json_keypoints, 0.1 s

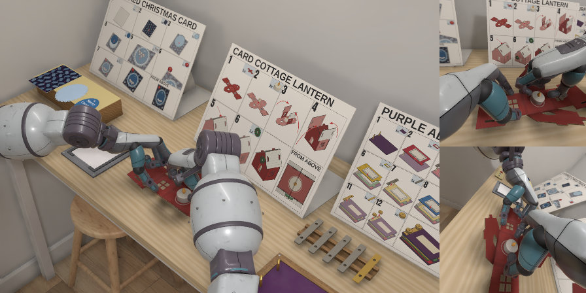R 788 26 20, 1 3 -100, 17 98 3, 27, tips 24 25 133, 25 91 135, 9 54 92. L 777 108 20, 7 -57 -82, -99 -14 1, 26, tips 22 -24 153, 22 -87 155, 9 -55 79. Base. Camera 150 -786 1006, 53 57 -63, 73 -68 0
{"right": {"points": [786.0, 22.3, 140.3, 783.7, 2.3, 19.7, 791.8, 48.9, 21.1], "thumb": [23.9, 24.8, 133.0], "index": [24.5, 91.2, 135.2], "middle": [8.9, 53.8, 92.4]}, "left": {"points": [768.3, 176.3, 117.7, 754.1, 104.4, 19.9, 800.1, 111.0, 19.5], "thumb": [22.0, -24.4, 153.4], "index": [22.3, -87.3, 154.5], "middle": [8.6, -55.1, 79.0]}, "base": [0.0, 0.0, 0.000]}

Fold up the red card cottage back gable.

{"right": {"points": [786.1, 22.3, 126.3, 783.6, 2.2, 5.7, 791.8, 49.1, 7.1], "thumb": [23.9, 25.0, 133.7], "index": [24.7, 91.1, 135.1], "middle": [8.9, 53.4, 92.4]}, "left": {"points": [768.5, 176.0, 115.8, 762.4, 105.4, 17.8, 793.1, 109.8, 17.6], "thumb": [21.7, -35.4, 151.5], "index": [23.4, -79.0, 153.0], "middle": [8.6, -54.3, 79.6]}, "base": [0.1, 0.1, 0.000]}
